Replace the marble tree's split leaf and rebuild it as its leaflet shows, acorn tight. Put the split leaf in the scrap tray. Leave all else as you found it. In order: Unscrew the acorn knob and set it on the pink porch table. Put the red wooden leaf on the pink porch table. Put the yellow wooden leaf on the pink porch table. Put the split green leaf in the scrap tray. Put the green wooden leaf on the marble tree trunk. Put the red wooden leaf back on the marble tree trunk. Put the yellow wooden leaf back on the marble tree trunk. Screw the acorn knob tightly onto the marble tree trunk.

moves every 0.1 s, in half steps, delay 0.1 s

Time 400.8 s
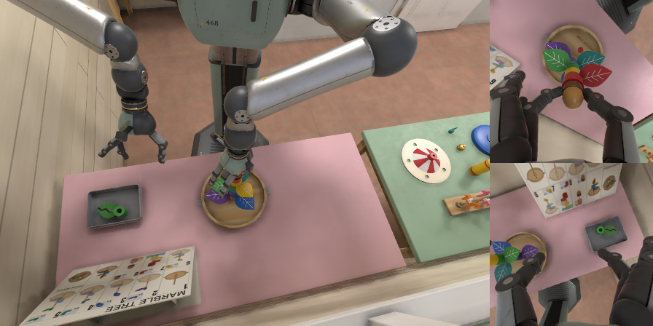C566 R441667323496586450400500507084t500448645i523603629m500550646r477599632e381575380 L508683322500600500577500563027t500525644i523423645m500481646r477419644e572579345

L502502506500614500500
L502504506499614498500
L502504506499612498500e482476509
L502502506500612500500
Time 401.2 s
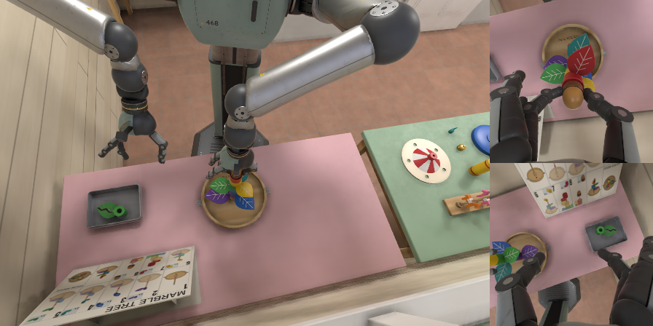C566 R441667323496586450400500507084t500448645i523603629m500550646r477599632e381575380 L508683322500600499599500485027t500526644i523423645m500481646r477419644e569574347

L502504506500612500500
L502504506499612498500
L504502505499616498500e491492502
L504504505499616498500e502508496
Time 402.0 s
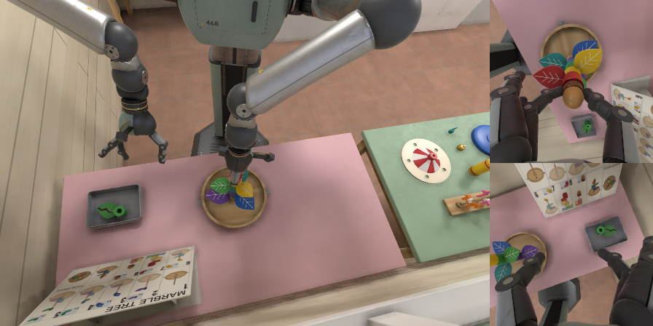C566 R441667323496586450400500507084t500448645i523603629m500550646r477599632e381575380 L509683323500600500475500403027t500526644i523423645m500482646r477419644e567569349

L502502503497614500500e500508497
L502502503499614498500e502510496
L502504503500614500500
L502504503498614501500e498504497
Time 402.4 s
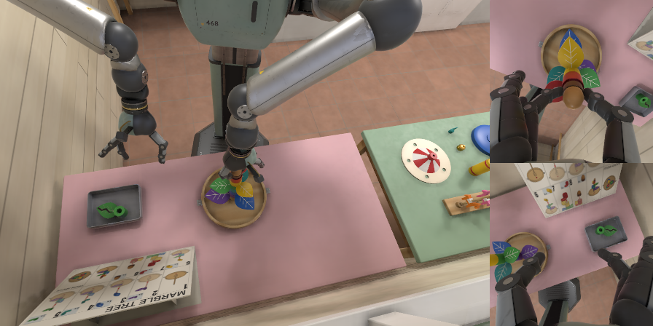C566 R441667323496586450400500507084t500448645i523603629m500550646r477599632e381575380 L509684322500600500412500453027t500526644i523423645m500481646r477419644e567569349

L501502502498614501500e498504497
L501504502499614498500e496508495
L500504503499614498500e499510496
L500504503500614500500
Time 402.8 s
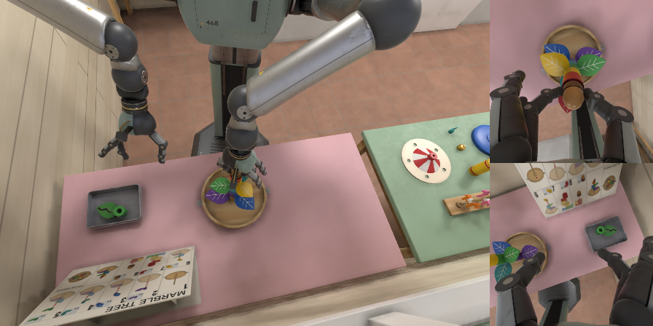C566 R441667323496586450400500507084t500448645i523603629m500550646r477599632e381575380 L509684322500600500406500534027t500526644i523423645m500481646r477419644e566569349

L500504503500612500500e490492503
L499504506498614501500
L499504506500594500500
L501502504500548500500
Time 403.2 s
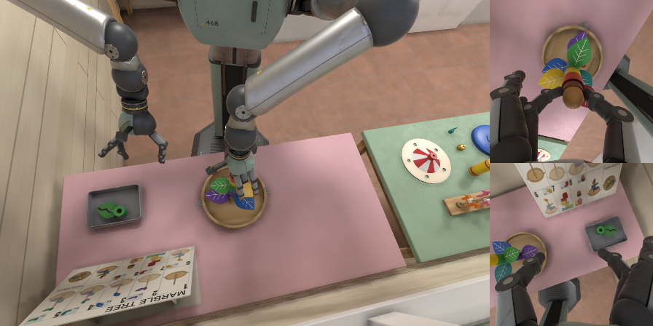C566 R441667323496586450400500507084t500448645i523603629m500550646r477599632e381575380 L509684321500600499462501593027t500526644i523423645m500481646r477419644e565567350

L501504504500514500500
hold
hold
L502504506503498500500t500484495m500526489
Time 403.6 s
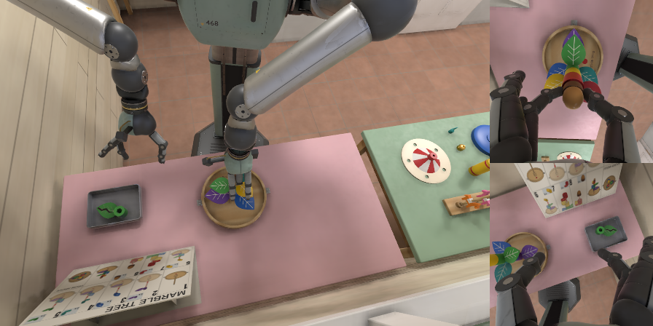C566 R441667323496586450400500507084t500448645i523603629m500550646r477599632e381575380 L509684321500600499483501599027t500526644i523423645m500481646r477419644e563565350

L502504506503496500500t500499500m500503500
L502504506500496500500t500501500m500500501
L502504506500488500500m500500499
L502502503501450502500t500501500m500501499
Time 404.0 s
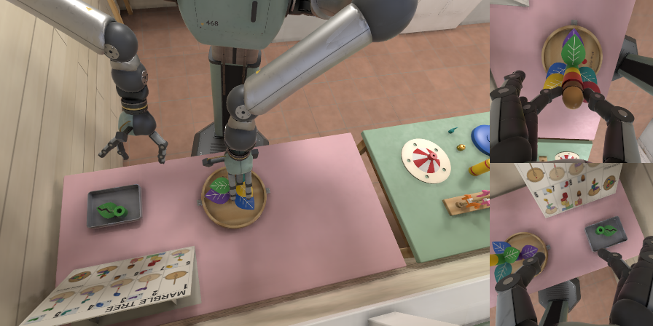C566 R441667323496586450400500507084t500448645i523603629m500550646r477599632e381575380 L509684321500600500481500598030t500527644i523423645m500479647r477419644e564566350

L502500503501410502500t500501500m500501499
L504498505500394500500t500505500m500498500
L504498505500390500500t500506500i500488493m500493500r500490494
L502498503501390502500t500504500i500484490m500492499r500484490e513524490
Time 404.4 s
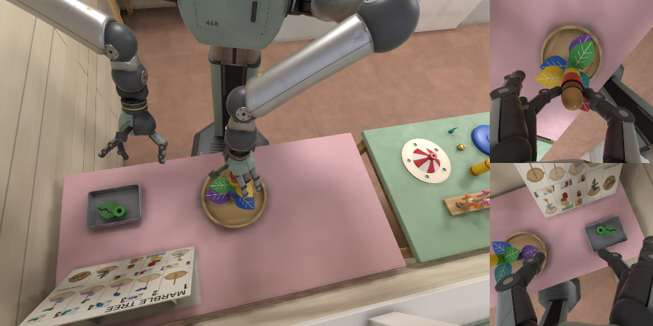C566 R441667323496586450400500507084t500448645i523603629m500550646r477599632e381575380 L509684322500600500431500573033t500528644i523423645m500477647r477419644e567570348

L501498502501388502500i500483490m500495500r500484489
L501498502500390500500t500499500i500489493m500499500r500490492
L502498503500390500500i500492494r500493494
L502498503501388502500t500498500i500493494r500495495
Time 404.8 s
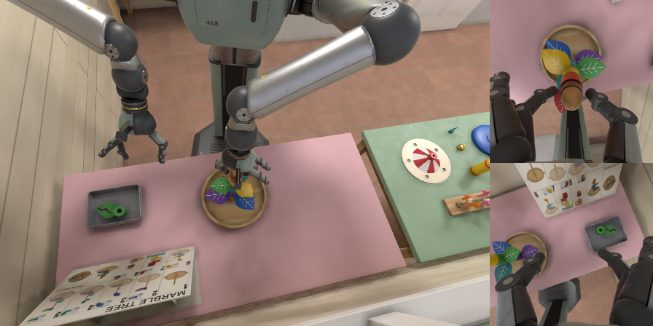C566 R441667323496586450400500507084t500448645i523603629m500550646r477599632e381575380 L509684322500600500400500498044t500532644i523405635m500471646r477403634e570575346

L502500503501388502500r500496497
L502500503501390502500e505522493
L501498504503388500500
L500498503502390499500
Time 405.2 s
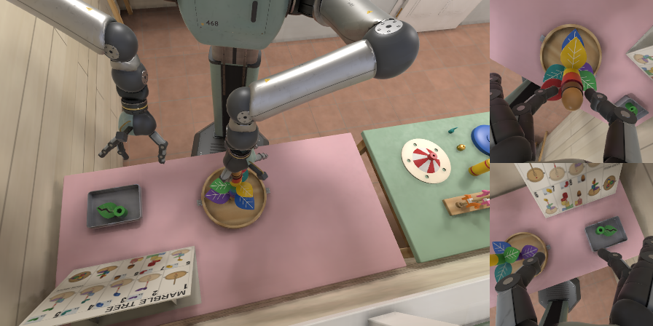C566 R441667323496586450400500507084t500448645i523603629m500550646r477599632e381575380 L509684322499600500436500424041t500531644i523399630m500472646r477397629e574581344

L501500502500388500500
L501498502500388500500e499504498
L502498503501390502500e496494501
L501498504501388502500
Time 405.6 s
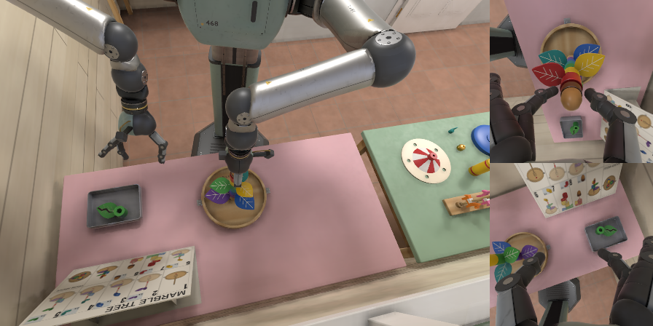C566 R441667323496586450400500507084t500448645i523603629m500550646r477599632e381575380 L509684322500600500513500401041t500530644i523398629m500472646r477397629e575585343

L501500504501388502500i500499500e496506498
L501498502500390500500
L501496502500390500500e493494501
L501498502501390502500e496494501
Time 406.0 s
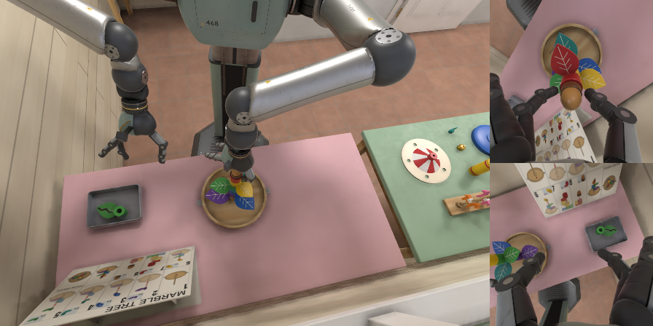C566 R441667323496586450400500507084t500448645i523603629m500550646r477599632e381575380 L508684322500600500588500453041t500530644i523397629m500472646r477397629e574585343

L501498502501390502500e496494501
L502500503501388502500e499504498
L502498503501388502500e499506498
L502498503501388502500e497498500
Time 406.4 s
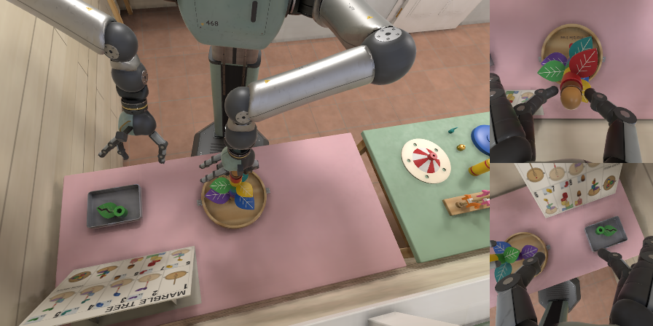C566 R441667323496586450400500507084t500448645i523603629m500550646r477599632e381575380 L508684322500600500597500523041t500530644i523397629m500472646r477397629e574584344

L504498502501388502500
L502498503500390500500e502518496
L502500503502394499500
L501498502500434500500
